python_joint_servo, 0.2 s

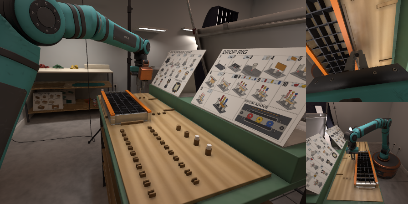R joints -34 22 75 0 82 134, 742 456 119, 0 0 -100, 98 -18 0, 12. Camera 314 -360 299, 52 81 -27, 85 -53 5
arm.servo_j([-0.591, 0.387, 1.314, -0.005, 1.438, 2.342])
arm.gripper.move(0.012)

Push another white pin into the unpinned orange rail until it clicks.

arm.servo_j([-0.650, 0.461, 1.201, 0.000, 1.473, 2.400])
arm.gripper.move(0.000)
